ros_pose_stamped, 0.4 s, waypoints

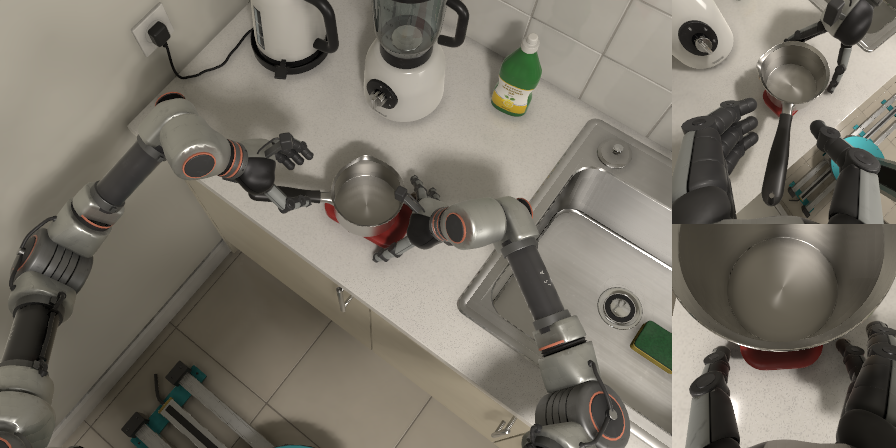R 637 -139 21, 21 53 -82, 95 -31 4, 125, tips 0 -74 146, 23 92 137, 0 69 147, -23 96 134. L 629 41 166, 28 -55 -79, -92 -38 -6, 61, tips 0 40 145, 23 -39 147, 0 -38 147, -23 -38 147. Base. Camera 189 -191 1164, 35 14 -93, 23 -97 -6
right_pose: {position: {x: 0.6373, y: -0.1393, z: 0.0207}, orientation: {x: -0.769, y: -0.564, z: -0.253, w: 0.161}}
right_gripper: {position: 0.1253}
right_thumb: {thumb_x: 0.0000, thumb_y: -0.0743, thumb_z: 0.1456}
right_index: {index_x: 0.0230, index_y: 0.0924, index_z: 0.1369}
right_middle: {middle_x: 0.0000, middle_y: 0.0686, middle_z: 0.1470}
right_ring: {ring_x: -0.0230, ring_y: 0.0963, ring_z: 0.1344}
left_pose: {position: {x: 0.6293, y: 0.0407, z: 0.1657}, orientation: {x: 0.782, y: -0.533, z: 0.283, w: 0.157}}
left_gripper: {position: 0.0610}
left_thumb: {thumb_x: 0.0000, thumb_y: 0.0403, thumb_z: 0.1451}
left_index: {index_x: 0.0230, index_y: -0.0388, index_z: 0.1467}
left_middle: {middle_x: 0.0000, middle_y: -0.0384, middle_z: 0.1467}
left_ring: {ring_x: -0.0230, ring_y: -0.0383, ring_z: 0.1468}
base: {forward: 0.0000, left: 0.0000, turn_left: 0.000}

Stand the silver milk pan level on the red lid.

right_pose: {position: {x: 0.6218, y: -0.1876, z: 0.0591}, orientation: {x: -0.768, y: -0.564, z: -0.255, w: 0.161}}
right_gripper: {position: 0.1240}
right_thumb: {thumb_x: 0.0000, thumb_y: -0.0724, thumb_z: 0.1451}
right_index: {index_x: 0.0230, index_y: 0.1019, index_z: 0.1299}
right_middle: {middle_x: 0.0000, middle_y: 0.0693, middle_z: 0.1470}
right_ring: {ring_x: -0.0230, ring_y: 0.1024, ring_z: 0.1294}
left_pose: {position: {x: 0.6244, y: 0.0486, z: 0.1880}, orientation: {x: 0.782, y: -0.533, z: 0.282, w: 0.157}}
left_gripper: {position: 0.0614}
left_thumb: {thumb_x: 0.0000, thumb_y: 0.0407, thumb_z: 0.1451}
left_index: {index_x: 0.0230, index_y: -0.0391, index_z: 0.1468}
left_middle: {middle_x: 0.0000, middle_y: -0.0388, middle_z: 0.1468}
left_ring: {ring_x: -0.0230, ring_y: -0.0387, ring_z: 0.1468}
base: {forward: 0.0000, left: 0.0001, turn_left: 0.000}
